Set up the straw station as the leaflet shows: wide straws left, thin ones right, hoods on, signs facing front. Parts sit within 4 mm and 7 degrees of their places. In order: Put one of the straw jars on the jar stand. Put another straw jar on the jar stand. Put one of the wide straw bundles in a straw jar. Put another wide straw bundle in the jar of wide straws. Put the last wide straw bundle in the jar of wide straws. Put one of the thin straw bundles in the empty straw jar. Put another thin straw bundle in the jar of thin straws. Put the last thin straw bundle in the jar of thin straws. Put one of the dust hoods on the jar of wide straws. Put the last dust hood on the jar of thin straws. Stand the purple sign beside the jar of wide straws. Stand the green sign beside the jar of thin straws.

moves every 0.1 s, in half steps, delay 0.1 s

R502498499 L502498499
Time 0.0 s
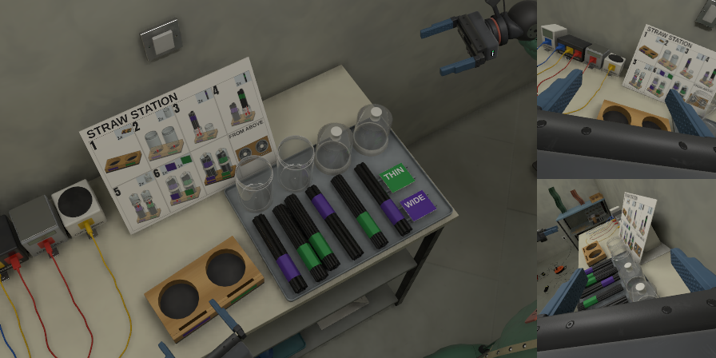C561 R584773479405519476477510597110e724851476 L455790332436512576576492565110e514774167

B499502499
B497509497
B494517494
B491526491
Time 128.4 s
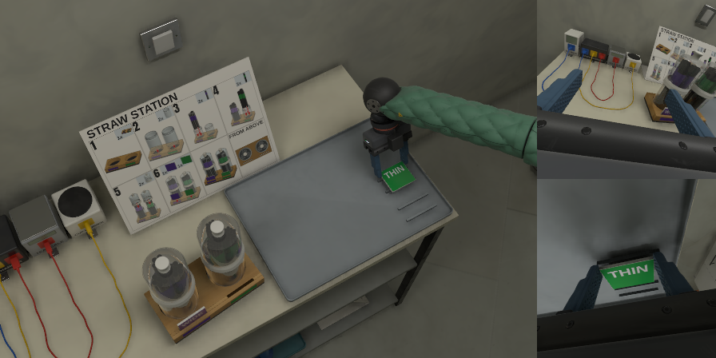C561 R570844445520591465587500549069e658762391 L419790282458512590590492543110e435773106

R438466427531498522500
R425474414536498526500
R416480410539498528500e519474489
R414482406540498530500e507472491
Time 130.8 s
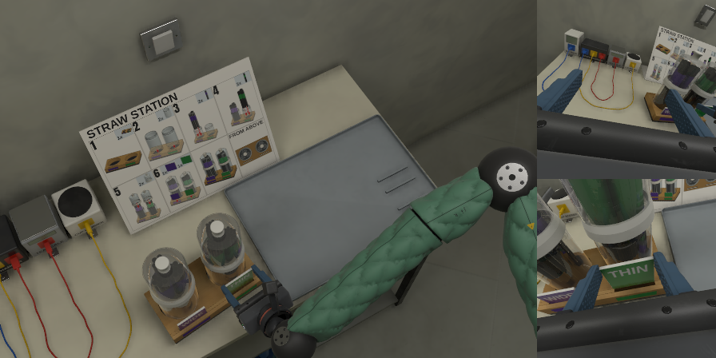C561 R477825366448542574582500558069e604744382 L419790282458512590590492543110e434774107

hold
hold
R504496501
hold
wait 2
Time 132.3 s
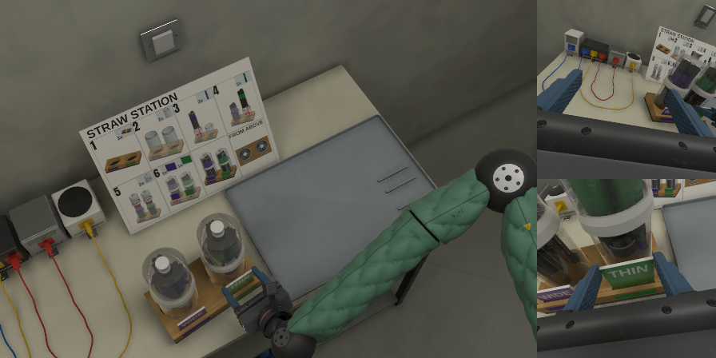C561 R477828367448543574582499558069e603747383 L419790282458512590590492543110e434774107

R503508500
R501508498
R501508498
R503508500
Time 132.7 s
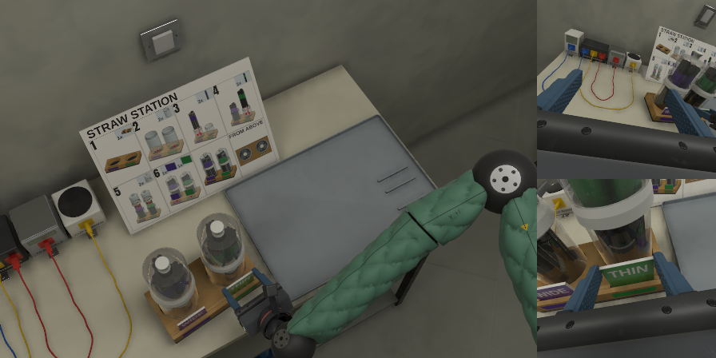C561 R477830367448543574582499558069e602747382 L419791282458512590590491543110e434774107

R503510500
R503510500
R503508500
R503506500
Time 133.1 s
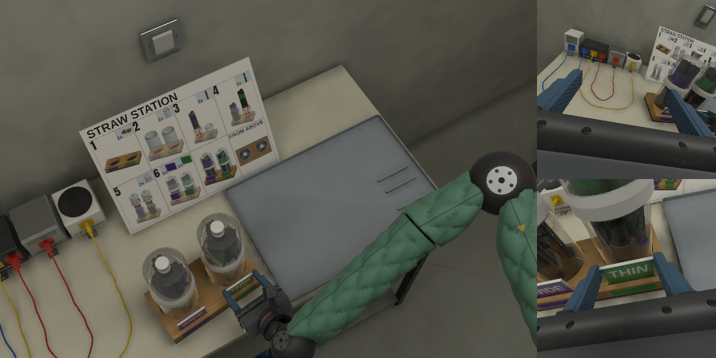C561 R477833367448543574582499558069e601749383 L419790282458512590590492543110e434774107

R503506500
hold
R503496500
hold
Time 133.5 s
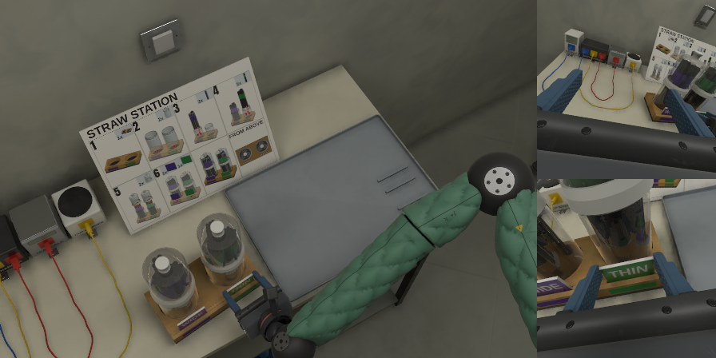C561 R477834367448542574582499558069e601751383 L419790282458512590590492543110e434774107

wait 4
R503498500500500500513
hold
hold
hold
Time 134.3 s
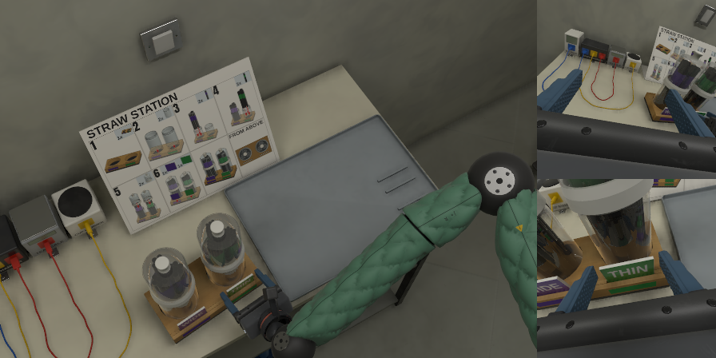C561 R477834367448543574582499558082e601750383 L419790282458512590590492543110e434774107

hold
R504494495
R510490487
R520482475
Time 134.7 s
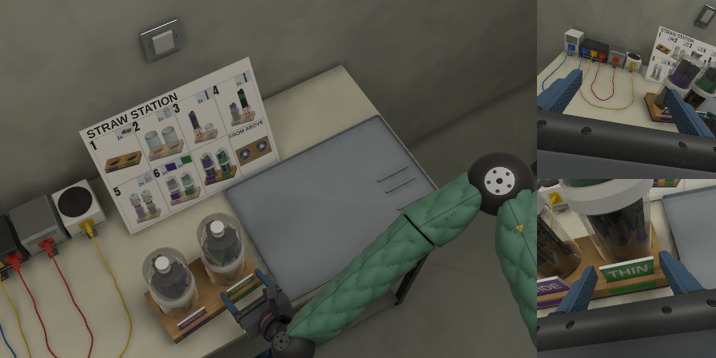C561 R477834366448543574582499558082e601750383 L419791282458512590590492543110e434774107

R530474462
R536466452e502478494
R540456447e503472493
R541442446e507466491
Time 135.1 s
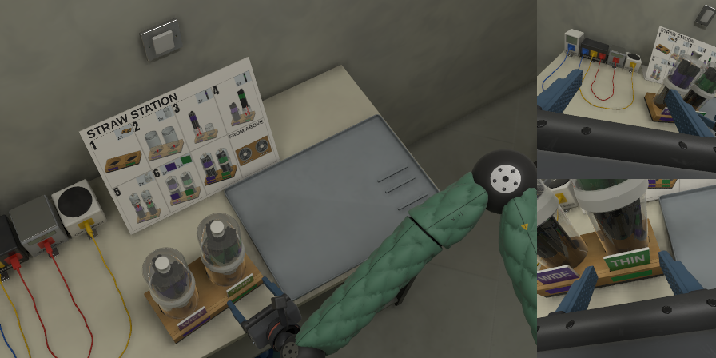C561 R482830359448543574581500558082e603747383 L419790282458512590590492543110e434774107

R540432450e513460490
R535426456e516454487
R530426462e514460488
R525438469e512466489
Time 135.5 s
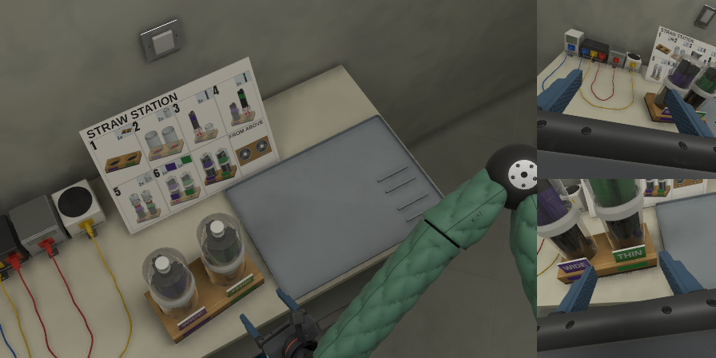C561 R490817349448543574581499558082e606738380 L419790282458512590590492543110e434774107

R517458478e506476492
R509474489
hold
hold
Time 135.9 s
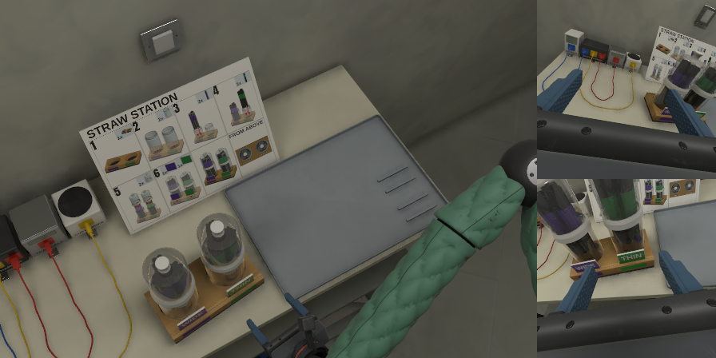C561 R493807344448543574582499558082e609732378 L419790282458512590590492543110e434775107

R503498500
hold
hold
hold
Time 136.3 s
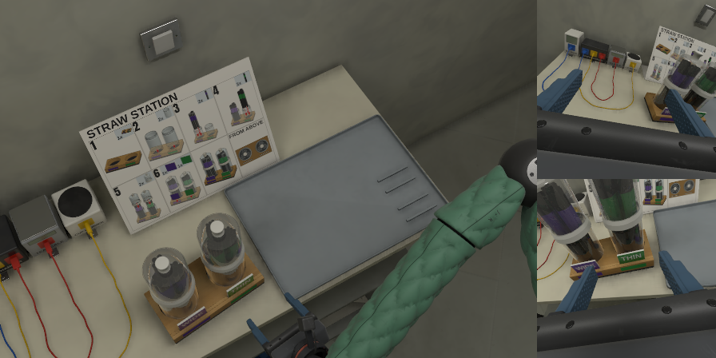C561 R493807344448543574582499558082e609732378 L419791282458512590590492543110e434774107

hold
hold
hold
hold
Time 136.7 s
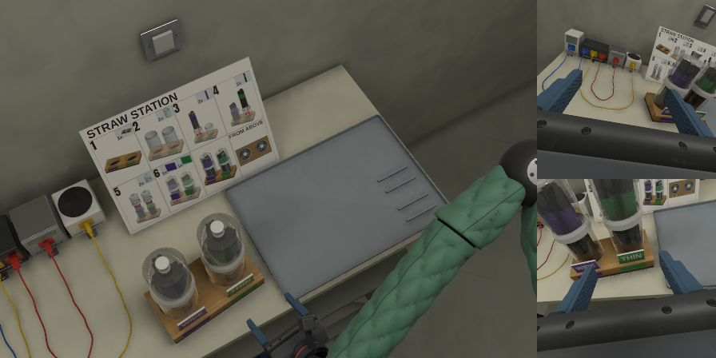C561 R493807344448543574582499558082e609732378 L419790282458512590590492543110e434774107

done
